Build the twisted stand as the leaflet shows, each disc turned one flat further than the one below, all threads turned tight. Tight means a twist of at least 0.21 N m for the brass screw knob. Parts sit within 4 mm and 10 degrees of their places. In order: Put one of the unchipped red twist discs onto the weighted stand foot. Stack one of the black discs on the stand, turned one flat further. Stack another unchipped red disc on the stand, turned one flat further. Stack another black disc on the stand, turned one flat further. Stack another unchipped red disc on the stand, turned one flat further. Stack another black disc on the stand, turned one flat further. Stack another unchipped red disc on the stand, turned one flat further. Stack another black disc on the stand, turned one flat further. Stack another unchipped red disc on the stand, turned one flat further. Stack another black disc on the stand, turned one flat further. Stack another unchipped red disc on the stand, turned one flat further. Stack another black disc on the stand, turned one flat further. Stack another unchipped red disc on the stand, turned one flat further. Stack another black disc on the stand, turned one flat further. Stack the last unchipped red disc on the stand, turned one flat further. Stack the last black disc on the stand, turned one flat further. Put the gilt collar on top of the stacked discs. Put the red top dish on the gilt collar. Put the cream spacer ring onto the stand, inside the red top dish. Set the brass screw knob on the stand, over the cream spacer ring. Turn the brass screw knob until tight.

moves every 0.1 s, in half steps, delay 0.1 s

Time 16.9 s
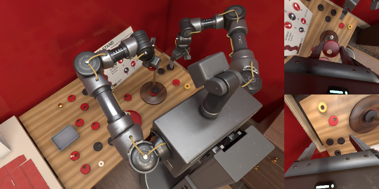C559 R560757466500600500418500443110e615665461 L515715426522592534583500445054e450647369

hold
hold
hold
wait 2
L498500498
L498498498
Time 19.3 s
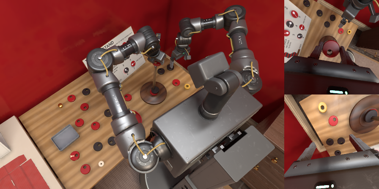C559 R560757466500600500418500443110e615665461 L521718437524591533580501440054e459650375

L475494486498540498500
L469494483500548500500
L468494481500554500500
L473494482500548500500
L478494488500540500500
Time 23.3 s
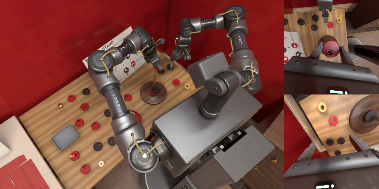C559 R560757466500600500418500443110e615665461 L524725435538591516538500408054e459654376

L500506500
L500508500
L500512500
L500500500
hold
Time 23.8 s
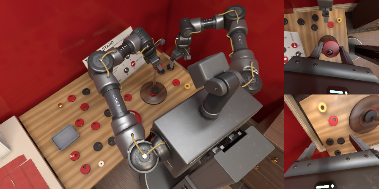C559 R560757466500600500418500443110e615665461 L524725435538591516538501408054e459654376

hold
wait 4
L500498500
hold
L500500500
L500504498
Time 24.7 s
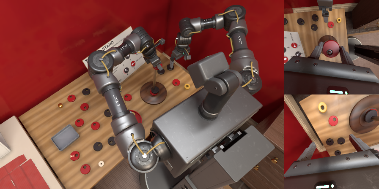C559 R560757466500600500418500443110e615665461 L524725435538591516538500408054e459654376

L500506498
L500508500
L500514500
L500500500
hold
hold
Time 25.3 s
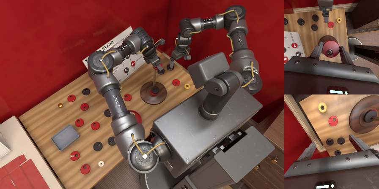C559 R560757466500600500418500443110e615665461 L524725435538591516538500408054e459654376

hold
hold
hold
L498500500500498500500
L498498500500490500500
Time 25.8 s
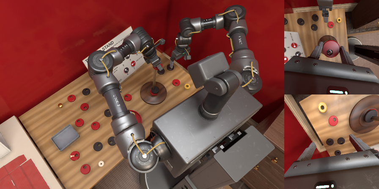C559 R560757466500600500418500443110e615665461 L524725435538591516539500408054e459654376

L498498500500488500500
L498500500
L498504498
L500506498
L500510498
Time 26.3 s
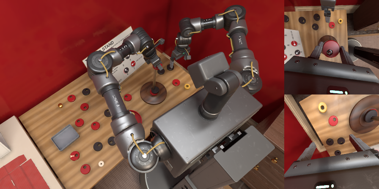C559 R560757466500600500418500443110e615665461 L524725435537591518543500410054e458654376

L498514498
L498500500
L498500498
hold
hold
hold
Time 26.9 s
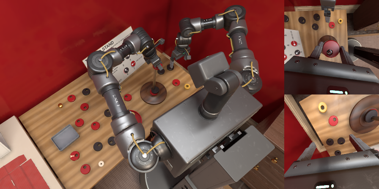C559 R560757466500600500418500443110e615665461 L524725435537591518543500410054e458654376

hold
L498500498500504500500
L497498496500516500500
L497498496500524502500
L498500498
L498504498498506500500
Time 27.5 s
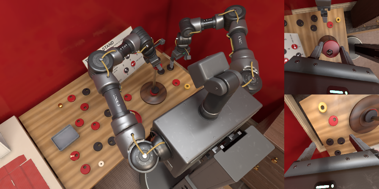C559 R560757466500600500418500443110e615665461 L524725435538591514533500406054e459653376

L498506498
L498510500
L498514500500500502500
L498500500500500500500
L496500501500500500500
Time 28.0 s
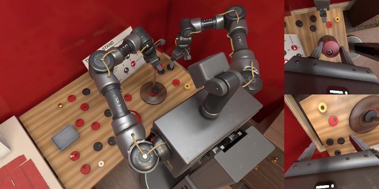C559 R560757466500600500418500443110e615665461 L524725435539591513532500405054e460654376

hold
L498500500
hold
hold
hold
L496500501500494502500
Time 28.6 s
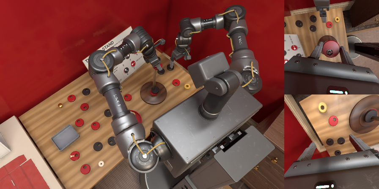C559 R560757466500600500418500443110e615665461 L524725435539591513532500405054e460654376

L496498503500488502500
L498500502500490502500
L498504502500494500500
L498506500
L498508500
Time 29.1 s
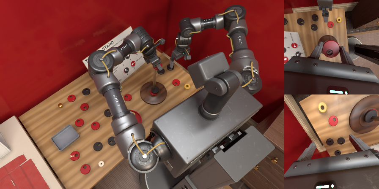C559 R560757466500600500418500443110e615665461 L524725435538591515538500407054e459654376

L498512500
L498500500
hold
hold
hold
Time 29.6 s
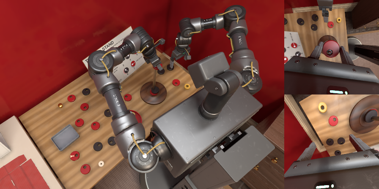C559 R560757466500600500418500443110e615665461 L524725435538591515538500408054e459654376

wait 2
L498500502500496500500
L497498505500484500500
L497498505500476500500
L496502503
L498504502500494500500
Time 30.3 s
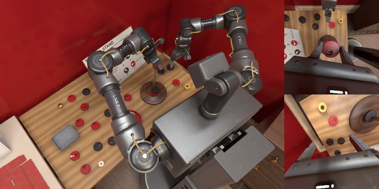C559 R560757466500600500418500443110e615665461 L524725436536591519548500412054e458654376

L498506500
L498510500
L498514500
L498500500
hold
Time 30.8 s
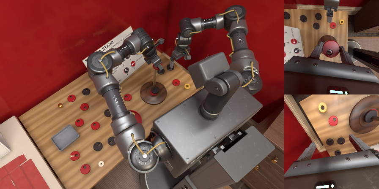C559 R560757466500600500418500443110e615665461 L524725436536591520549500413054e458655376

hold
L498500500
hold
hold
L498500500500504500500
L498500498500516500500
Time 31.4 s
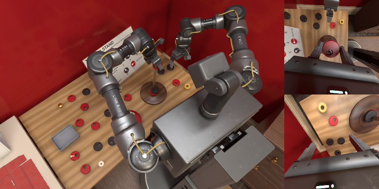C559 R560757466500600500418500443110e615665461 L524725436536591519549499413054e458655376

L499498496502528502500
L499498496502534502500
L499500496500530500500
L500502498500518500500
L500506498
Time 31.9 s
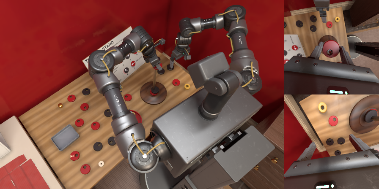C559 R560757466500600500418500443110e615665461 L524725435540591511528500404054e460653376

hold
L498510500
L496512501
L498500500500500500500
hold
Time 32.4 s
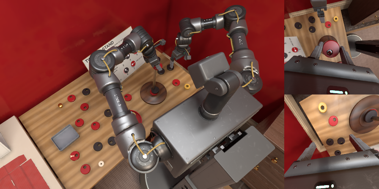C559 R560757466500600500418500443110e615665461 L524725435540591511526501403054e460653376

hold
hold
hold
hold
L496500503500498500500
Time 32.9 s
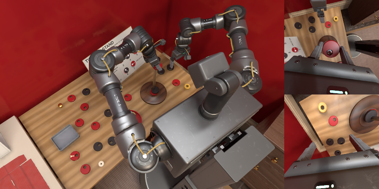C559 R560757466500600500418500443110e615665461 L524725435540591511526500403054e460653376

L496500503498488500500
L497500505500478502500
L497500505500472502500
L497500505500470500500
L497500505500470500500
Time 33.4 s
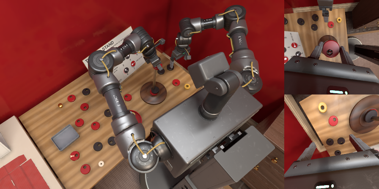C559 R560757466500600500418500443110e615665461 L524725435537591517543500410054e459654376

L497500505500472500500
L496502503500482500500
hold
L498506500
L498508500
L498512498
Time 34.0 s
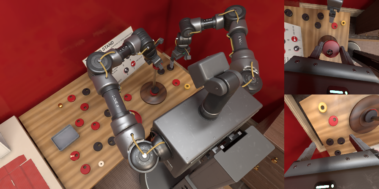C559 R560757466500600500418500443110e615665461 L524725436534591522555500416054e458655376

L498500500
hold
hold
hold
hold
hold
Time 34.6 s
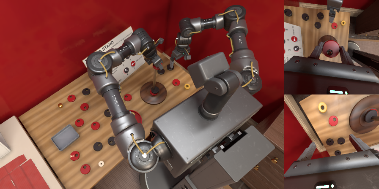C559 R560757466500600500418500443110e615665461 L524725436534591522555500416054e458655376

L498500498500506500500
L497500496500520500500
L497498496500532500500
L497498496500536502500
L497500496500536502500
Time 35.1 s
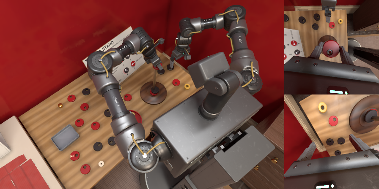C559 R560757466500600500418500443110e615665461 L524725435538591515539499408054e459654376

L499500496500536502500
L499502496500530500500
L498504498
L498506500502506500500
L498508500
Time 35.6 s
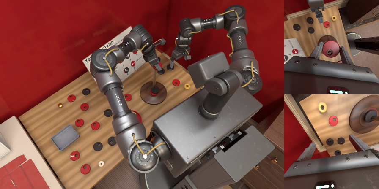C559 R560757466500600500418500443110e615665461 L524725435541591508520500402054e461653377

L498512500
L498500502500500500500
hold
hold
hold
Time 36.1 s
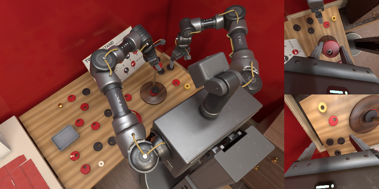C559 R560757466500600500418500443110e615665461 L524725435541591508519500402054e461653377

hold
hold
L498500502500500502500
L498488502
L498472502
L500464500
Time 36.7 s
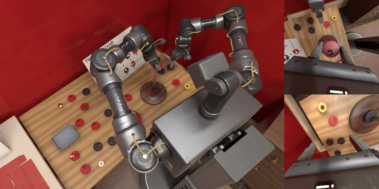C559 R560757466500600500418500443110e615665461 L523722435540591508520500402054e462651376

L500466498
L502478498
hold
hold
L500500500
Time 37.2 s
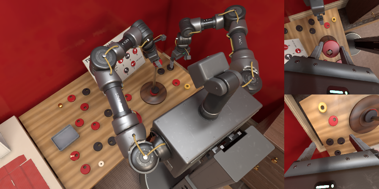C559 R560757466500600500418500443110e615665461 L524718435540591508520500402054e462648376

hold
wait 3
L502500500
hold
hold
hold
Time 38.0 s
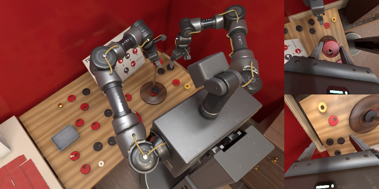C559 R560757466500600500418500443110e615665461 L524718435540591508519500402054e462648376

L500498500500494500500
L500500500500488500500
L498500502500474500500
L499500504500462500500
L499500506500452500500
L497500507500446500500
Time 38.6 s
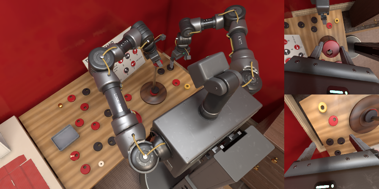C559 R560757466500600500418500443110e615665461 L524718436537591516540500408054e459650375

L497500505500444500500
L499500504500448500500
L499500504500454500500
L499500504500462500500
L498500502500474502500
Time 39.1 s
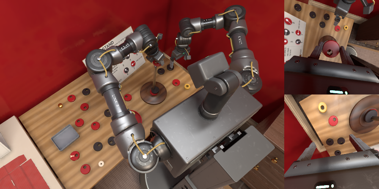C559 R560757466500600500418500443110e615665461 L523718437527591530576499435054e459651375

L498500500500484502500
hold
L500500500500498500500
hold
hold
hold
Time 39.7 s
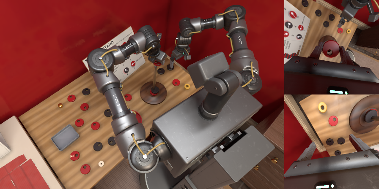C559 R560757466500600500418500443110e615665461 L523718437523592533582500443054e460650376

L500502498
L500506498
L498510498
L498512500
L500512500
L500512500
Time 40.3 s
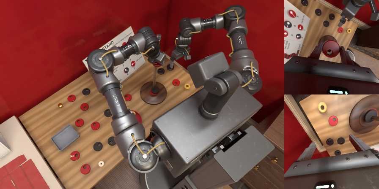C559 R560757466500600500418500443110e615665461 L523721437523592533582500443054e460652376

L500512498
L500512498
L500512498
L500512500
L500510500
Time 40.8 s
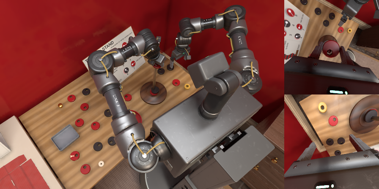C559 R560757466500600500418500443110e615665461 L523724437523592533582500443054e459654376

L500508500
L500506500
L500504500
L500504500
L500506498
